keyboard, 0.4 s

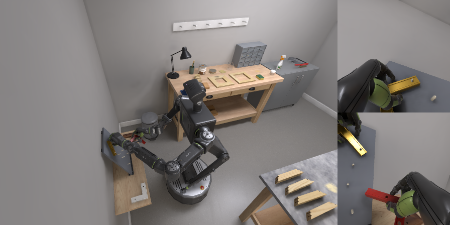R -290 1074 889, -67 70 -26, -73 -56 39, 7, tips 16 31 124, 17 60 126, 6 45 63, -10 43 56, -22 41 51. L -405 930 740, -74 65 18, 43 66 -61, 25, tips 14 -19 124, 15 -73 125, 7 -44 70, -10 -41 62, -22 -40 56. Base. Camera 1227, 0 66 75, 100 0 0

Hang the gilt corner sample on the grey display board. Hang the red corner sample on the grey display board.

R> d11 r18 s27 i8 q13 j6 x7 L> d38 r4 w1 i3 q3 x2 thumb 0 -3 0 middle -1 0 1 ring 0 0 1 little 0 1 2
